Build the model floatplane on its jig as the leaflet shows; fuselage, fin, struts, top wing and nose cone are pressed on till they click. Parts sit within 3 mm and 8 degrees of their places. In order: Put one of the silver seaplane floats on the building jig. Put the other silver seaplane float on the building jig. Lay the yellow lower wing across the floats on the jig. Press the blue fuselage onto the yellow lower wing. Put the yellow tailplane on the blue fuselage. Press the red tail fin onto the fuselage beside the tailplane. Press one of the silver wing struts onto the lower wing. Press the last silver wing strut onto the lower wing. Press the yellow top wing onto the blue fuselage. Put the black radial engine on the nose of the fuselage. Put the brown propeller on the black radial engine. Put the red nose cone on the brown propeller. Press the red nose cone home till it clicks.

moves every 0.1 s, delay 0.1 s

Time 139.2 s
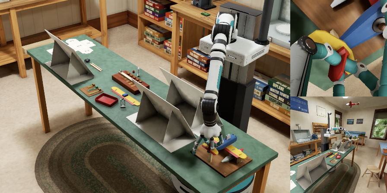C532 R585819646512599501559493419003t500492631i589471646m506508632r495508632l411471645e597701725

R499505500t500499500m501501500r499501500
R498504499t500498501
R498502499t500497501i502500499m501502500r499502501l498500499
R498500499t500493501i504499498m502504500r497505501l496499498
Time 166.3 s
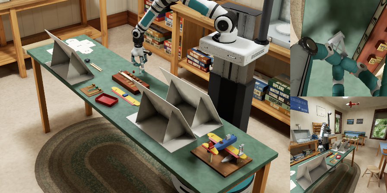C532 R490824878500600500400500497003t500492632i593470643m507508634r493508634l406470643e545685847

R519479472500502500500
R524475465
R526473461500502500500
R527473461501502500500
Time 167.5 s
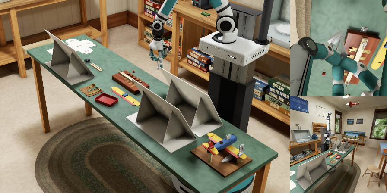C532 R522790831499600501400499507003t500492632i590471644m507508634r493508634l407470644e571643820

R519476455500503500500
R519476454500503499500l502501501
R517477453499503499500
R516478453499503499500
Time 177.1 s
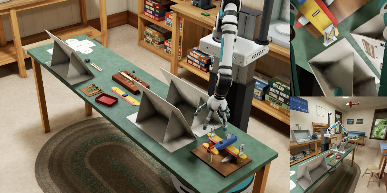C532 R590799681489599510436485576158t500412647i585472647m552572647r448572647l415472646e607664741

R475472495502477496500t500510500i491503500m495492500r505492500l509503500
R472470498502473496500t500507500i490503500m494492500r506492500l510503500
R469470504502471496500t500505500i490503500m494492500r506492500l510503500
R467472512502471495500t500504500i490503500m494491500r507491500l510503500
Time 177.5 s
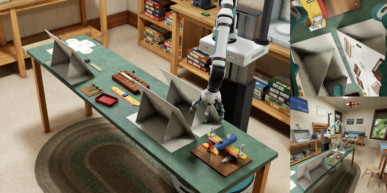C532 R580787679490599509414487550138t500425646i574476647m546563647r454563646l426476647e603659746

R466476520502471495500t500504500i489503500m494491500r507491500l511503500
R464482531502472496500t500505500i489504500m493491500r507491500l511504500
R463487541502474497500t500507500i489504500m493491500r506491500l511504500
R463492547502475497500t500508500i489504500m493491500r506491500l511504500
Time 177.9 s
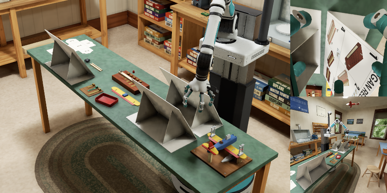C532 R566776688493599508401492508117t500431646i561480647m538553647r462552646l439480647e597651755

R464497549501476497500t500508500i489503500m493490500r507490500l511504500
R463502550501477497500t500508500i489503500m493490500r507490500l511504500
R463505550502477497500t500508500i489503500m493490500r507490500l511503500
R463507549502477497500t500509500i489504500m493491500r507491500l511503500
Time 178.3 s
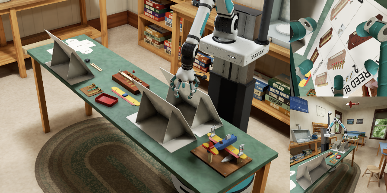C532 R551773710495600507404497472092t500440646i549484647m530541647r470541646l452485647e592645767

R463508549501477497500t500510500i489504500m493491500r507491500l512503500
R463509550501477498500t500511500i488504500m493490500r507491500l511504500
R463511550501477498500t500511500i490503500m494491500r506491500l510503500
R463512548501478498500t500511500i495502500m497496500r503496500l505502500
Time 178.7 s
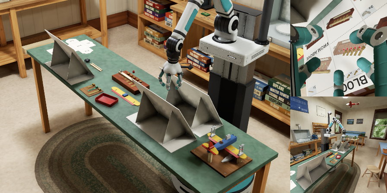C532 R535776732496600507419501441066t500452647i536488647m522530647r478531647l465488647e585643776

R463514548501478498500t500511500i496501500m498497500r502497500l504501500
R463515548501477498500t500508500i499501500m499499500r500499500l501500500
R462515547500477497500t500502499i493502498m496494498r504494498l506502498
R462517546500477497500t500501500i499500500m499499500r501499500l501500500
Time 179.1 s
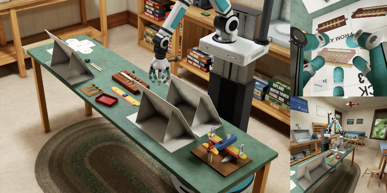C532 R519781753498600506444504417049t500466647i529490647m518525647r481526647l471490647e576645783

R461519545500476498500t500503500
R462522544500476499500t500503499i498501499m499498499r501499499l502501499
R461524543500475498500t500500501i501500500m501501500r499501500l499500500
R460527541500475498500t500499500r500501500
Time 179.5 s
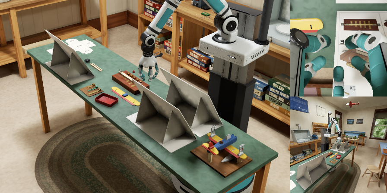C532 R503789773500600505476504403044t500468646i527491646m517523646r483524646l473491646e564651790

R460530539500474498500t500503499i497501499m498498499r502497499l503501499
R461534535500474498500t500501500i502499501m501501501r499501501l499500501
R461537532500474499500t500501500i498500500m499498500r501499500l502501500
R462538529499474499500t500500501i503499501m501502501r499502501l497499501
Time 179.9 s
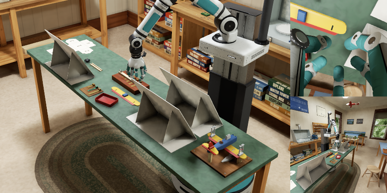C532 R487801791503600504515504401041t500470646i526492646m516522646r484522646l474491646e549664798

R464538526499475499500
R468535522499478499500
R473531518499481499500i501500500m501501500
R479525513499485499500
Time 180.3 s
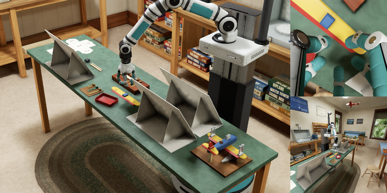C532 R472817803504600503549501413044t500470647i528491647m517524647r483524646l471491647e538682804

R484521510500489500500
R492519506500494501500
R499517502
R501511500500499500500
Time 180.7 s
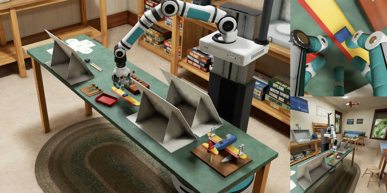C532 R465826808504600503564500423044t500470647i529491647m518524647r483524646l471491647e533693807

hold
hold
hold
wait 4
R503509499
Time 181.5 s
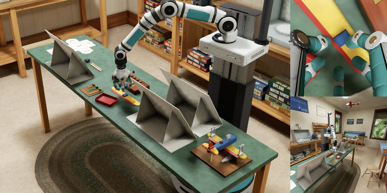C532 R466828808504600503564500423044t500470647i529491647m518524647r483524646l471491647e533695807

R506517500501501501500
R507521501
R505520501500500500500
R502520501
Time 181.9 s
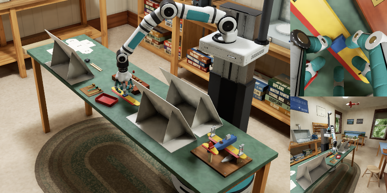C532 R468835809504600504564501423044t500470647i529491647m518524647r483524646l471491647e532697807

R501519500
R501514500
R500509499
R499505499
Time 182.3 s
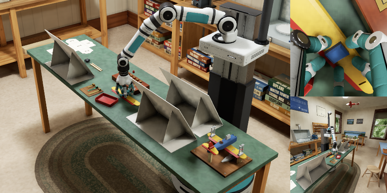C532 R469841809504600504564500423044t500470647i529491647m518524647r483524646l471491647e531702807

hold
Rr499501501
hold
Rt500502500i498501500m499499500r500499501l502501500
Rt500505500i495502500m497496500r502496500l505502500
Rt500508500i492503500m495493500r504493500l508503500
Rt500510500i490503500m494491500r506491500l510503500
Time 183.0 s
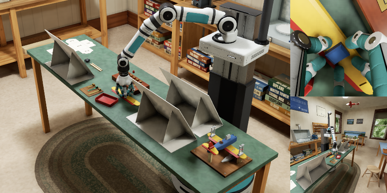C532 R469841809504600503564500423041t500472647i527491647m517523647r484523647l473491647e531703807

Rt500511500i489503500m493491500r506490500l511503500
Rt500504497i492502495m496494496r504495496l508502495
Rt500510492i480505487m491488489r508488490l519504488
Rt500518487i471508478m486480482r514481482l528507479
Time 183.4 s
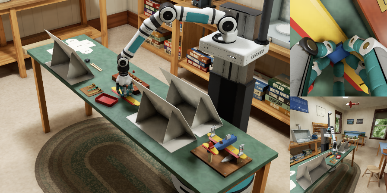C532 R469841809503600503564500423024t500479648i522494649m511516647r489516647l478494648e531703807

Rm489483486r511482486
Rt500511494i479504488m496490494r503490495l520504488
Ri480504489m497490495r502491496
Rm498490495
Ri480503488r501491496l520503488
R499501499i479503488
R499494499
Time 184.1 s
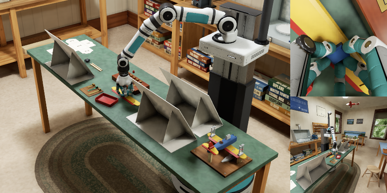C532 R469841809504600503564500423019t500480645i521495646m508514643r492514643l479494646e531703807

R498485498m499490495r500490496l521503488
R500480498
R505480499
R513476500t500514492i476504485m499487494r501488495l524504486
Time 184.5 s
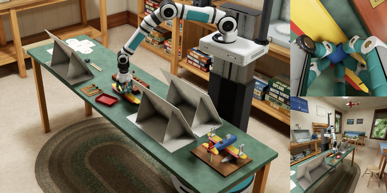C532 R469835809504600503564500423019t500480645i521495646m508514643r492514643l479494646e532698807

R521470500t500516491i473505483m497485492r502486493l526505483
R528465497t500518489i471506480m496483490r504484491l529506480
R532464493r503484491
R534468482m497483490
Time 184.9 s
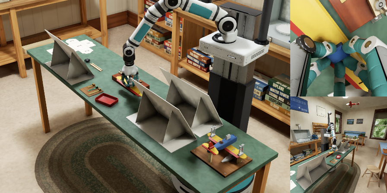C532 R480821809503600503564501423018t500481645i521495646m508514643r492514643l479494645e537682807

R534474471t500518489i471505480l528505481
R533481463
R532485459500501499500m498483491r502484492
R530488456
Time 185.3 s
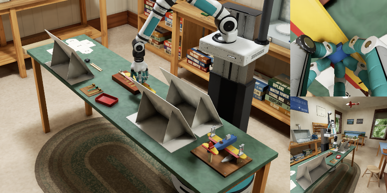C532 R495810796503600504564501423018t500481645i520495645m508514643r492514643l480494645e547666801

R529490454
R528492454
R527493454t500519488r500484492
R526494453500500499500
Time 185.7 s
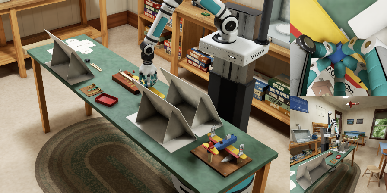C532 R508805777503600504563501422018t500481644i519495645m508513644r492514643l480495645e555659791

R525495452
R526496452i472504481m499484491r499484492
R526495453
R527496453
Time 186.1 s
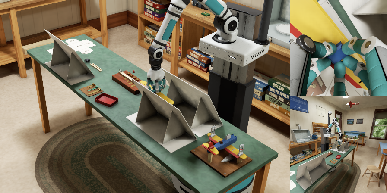C532 R520802756504600504563501422018t500481644i519495645m508514644r492514643l480495645e563656780

R528497453
R528497454t500519488m500484492r498484493l528504481
R528497455
R529497455
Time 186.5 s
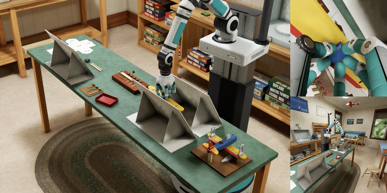C532 R532800737504600504563501422018t500481644i519495645m508514644r492514643l480495645e570655770

R530498455
R531499456t500520487m501484492r497484493l529504481
R533500457500501499500
R534500458
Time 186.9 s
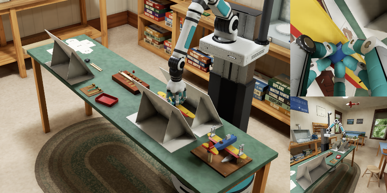C532 R546799717504600504563501422018t500481644i519495645m508514644r492514643l480495645e578655761

R535500459m502484492r496484493l529504480
R536501461
R537502462
R538502462t500519488i471504480m503484493r495484494
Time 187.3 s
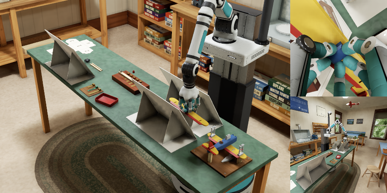C532 R563799700504600504562501422018t500482644i519495645m508514644r492514643l480495645e587658753

R538501462
R539501464
R540501465
R541501467
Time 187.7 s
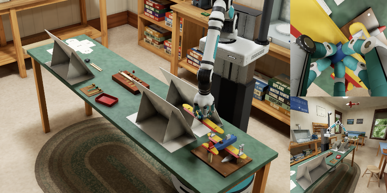C532 R580798684504600504562501422018t500482644i519495645m508514644r492514644l480495645e596661745

R541500468499501500500
R540500471
R537500475
R531501480500500499500
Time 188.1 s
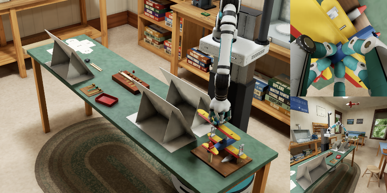C532 R599798671504600504562501421018t500482644i519495645m508514644r492514644l480495645e606665739

R524503483
R516507488i471503480m504484493l530503480
R509512494
R503516497
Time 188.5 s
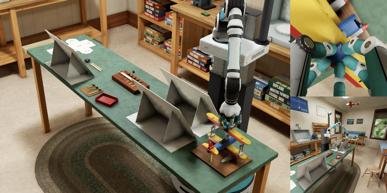C532 R609800665504600504562501421018t500481644i519495645m509513644r492514644l480495645e611669736

R499519499
R498513499
hold
hold
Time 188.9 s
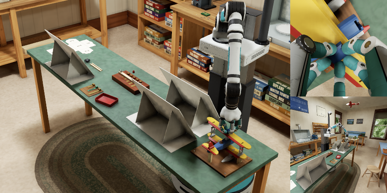C532 R610806665505600504562500421018t500481644i519495645m509513644r492514644l480495645e612674733

R499501500t500518488i471502480m504485493r495485494l530502479
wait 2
R498501500
hold
R498501500
hold
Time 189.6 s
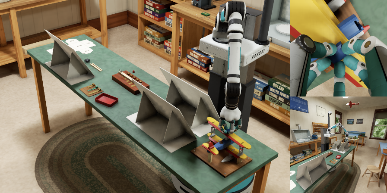C532 R610806665504600504562500421018t500482643i519495645m509513644r492514643l480495645e612674733

hold
R498500500499501497500
R497500500499502493500
R497500500499502492500t500517490m504486494r494486495l531501479
R498501499499502494500
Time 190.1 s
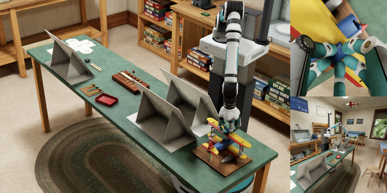C532 R609806665511599502560495420017t500482643i519495645m509513644r492514643l480495645e610673734

R498501499499502495500i470502479
R498501500499501496500
Rt500516491
hold
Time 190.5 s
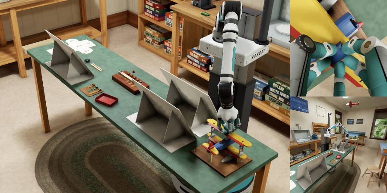C532 R609806665517599501558490419018t500482643i519495645m509513644r492514643l480495645e607673734

hold
R499502499t500515491
R499504499
R499506499
R499506499501501500500
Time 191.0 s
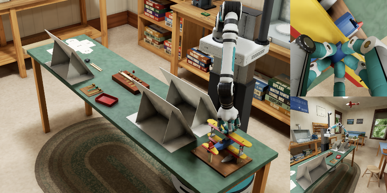C532 R609806665517599501558490419018t500482644i519494645m510513644r492514643l480495645e607674734

R499506499
R499506499
R498506500
R498506500
